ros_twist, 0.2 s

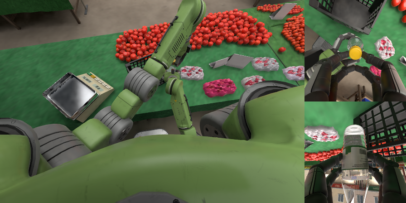R 510 -201 950, 77 -19 -60, 23 97 -1, 52, tips 19 -34 146, 18 33 146, -18 32 146, -18 -34 146. L 494 -214 1067, 3 -2 -100, 67 -74 4, 24, tips 18 20 146, 18 -20 146, -18 -5 141, -18 5 141. Camera 89 -11 1536, 36 -5 -93, -15 -99 0

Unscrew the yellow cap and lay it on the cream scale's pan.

right_twist: {linear: {x: 0.000, y: 0.000, z: 0.000}, angular: {x: 0.00, y: 0.00, z: 0.00}}
right_gripper: {position: 0.037}
right_thumb: {thumb_x: 0.000, thumb_y: 0.000, thumb_z: 0.000}
right_index: {index_x: 0.000, index_y: 0.000, index_z: 0.000}
right_middle: {middle_x: 0.000, middle_y: 0.000, middle_z: 0.000}
right_ring: {ring_x: 0.000, ring_y: 0.000, ring_z: 0.000}
left_twist: {linear: {x: 0.028, y: -0.015, z: 0.004}, angular: {x: -0.05, y: 0.03, z: 1.86}}
left_gripper: {position: 0.009}
left_thumb: {thumb_x: 0.000, thumb_y: 0.000, thumb_z: 0.000}
left_index: {index_x: 0.000, index_y: 0.000, index_z: 0.000}
left_middle: {middle_x: 0.000, middle_y: 0.000, middle_z: 0.000}
left_ring: {ring_x: 0.000, ring_y: 0.005, ring_z: 0.006}
